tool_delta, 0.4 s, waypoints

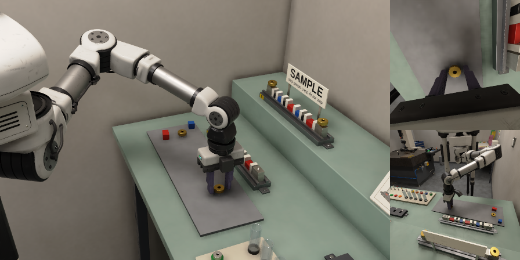R 73 724 905, 0 100 0, 93 0 37, 40. Base. Camera 751, 1 52 85, 100 -1 0

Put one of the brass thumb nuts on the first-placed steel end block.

R500500503500500500477 B500500500
